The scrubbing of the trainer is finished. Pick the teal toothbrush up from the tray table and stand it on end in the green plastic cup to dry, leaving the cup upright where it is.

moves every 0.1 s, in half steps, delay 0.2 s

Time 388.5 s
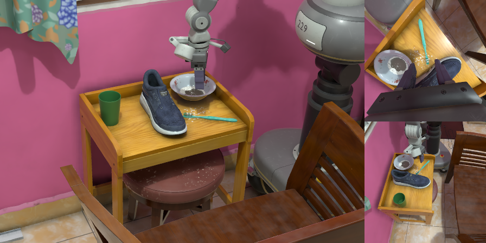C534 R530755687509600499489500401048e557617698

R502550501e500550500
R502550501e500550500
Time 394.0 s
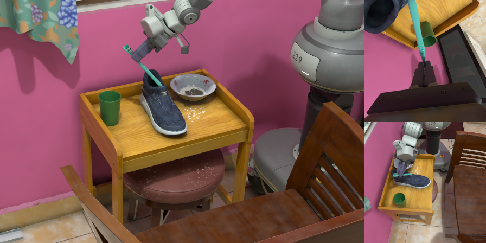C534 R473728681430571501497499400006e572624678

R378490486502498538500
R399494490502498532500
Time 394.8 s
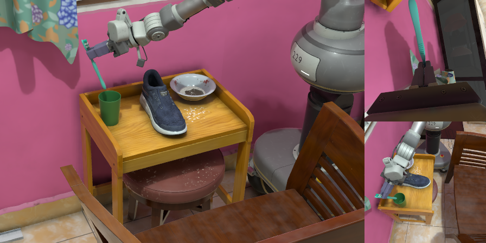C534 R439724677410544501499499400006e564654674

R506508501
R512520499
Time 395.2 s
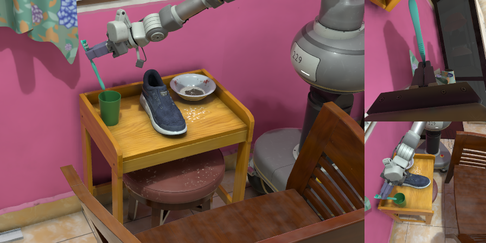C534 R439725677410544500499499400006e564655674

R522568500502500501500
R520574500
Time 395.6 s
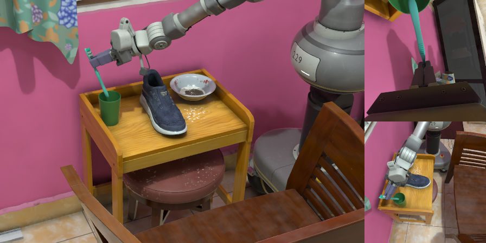C534 R442733677410544500499499400006e565659672

R513568500
R511560501e506558496
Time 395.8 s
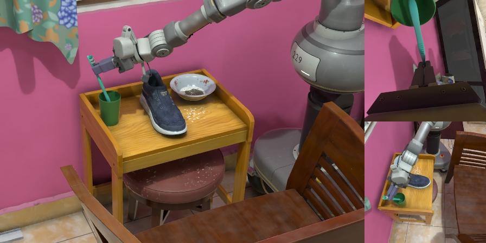C534 R444739677410543501499500400006e565664671

R509548500e508546497
R509540500e505540498
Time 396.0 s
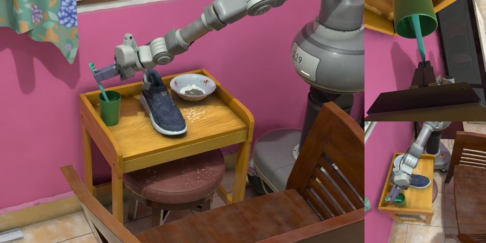C534 R445746677410543501499500400006e565669671

R506528501e504528500
R504520500
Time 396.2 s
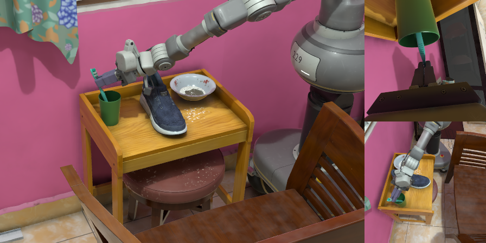C534 R446750677410543501499500400006e566674671

hold
hold
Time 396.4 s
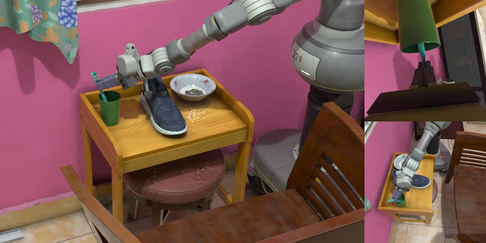C534 R446753677410543501499500400006e566676671

hold
R500502500498500499534
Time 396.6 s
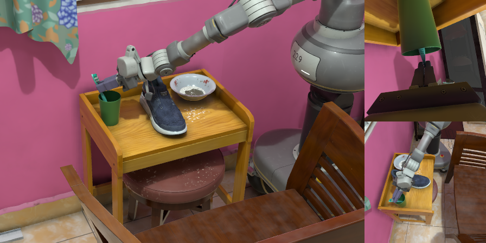C534 R446754677410543501499500400006e566678671

hold
hold
hold
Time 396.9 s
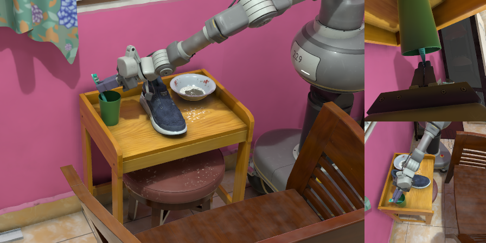C534 R446754677410543501499500400006e566678671

hold
hold
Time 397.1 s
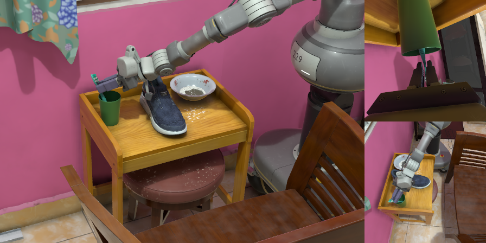C534 R446754677410544500499500400023e566678671

R502498501
R511488501
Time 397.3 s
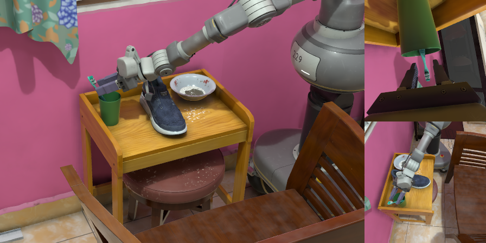C534 R446754676410544500499500400040e566678671

R521476499
R538452498
R555432500
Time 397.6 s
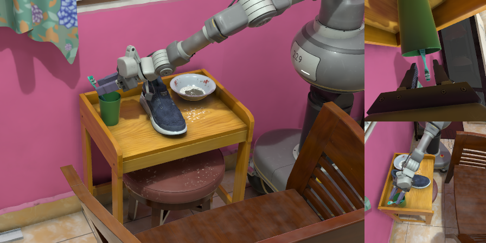C534 R447754677410544500499500400040e566677671

R571410500
R579398497
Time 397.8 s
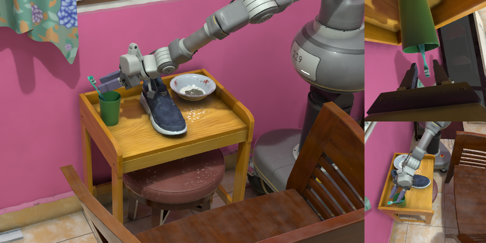C534 R449751676410543500500500400040e567672668

R579398497
R572406499501502498500
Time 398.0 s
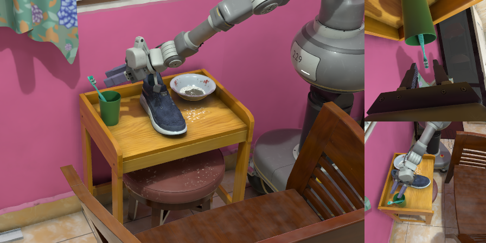C534 R455744677410543500500500400040e569662665

R558428499
R540448499
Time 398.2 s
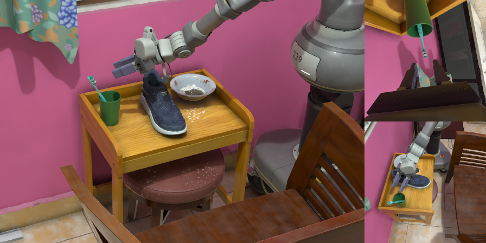C534 R462735676410543500500500400040e573650662

R522472500
hold
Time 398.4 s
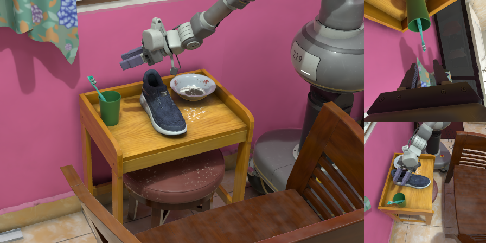C534 R467728676410543500499500400040e576642660

R504496502
hold
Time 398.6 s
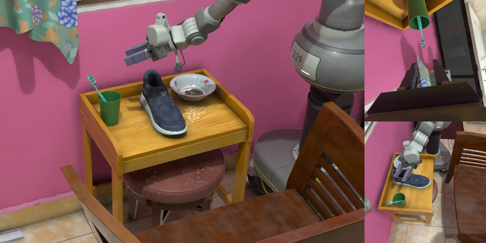C534 R470725676410544501499500400040e578638659

hold
hold
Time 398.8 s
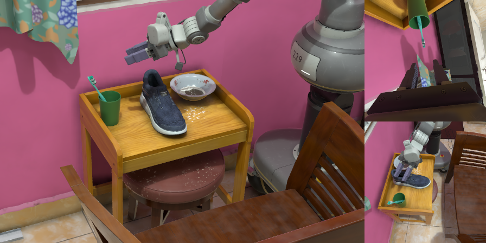C534 R470725676410544501499500400040e578638659

hold
hold
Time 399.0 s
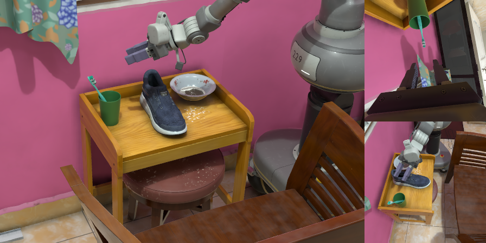C534 R470725676410544501499500400040e578638659

hold
hold
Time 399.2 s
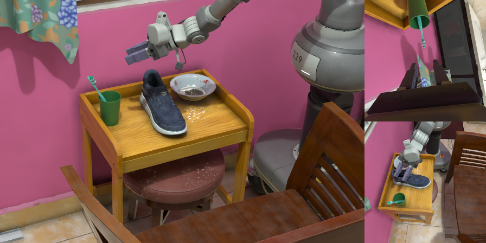C534 R470725676410544501499500400040e578638659

hold
hold
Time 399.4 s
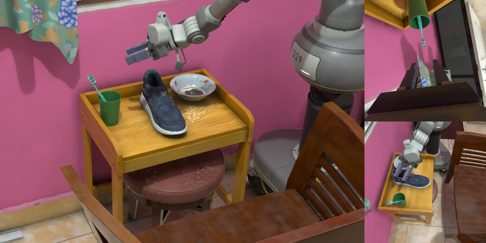C534 R470725676410544501499500400040e578638659

done
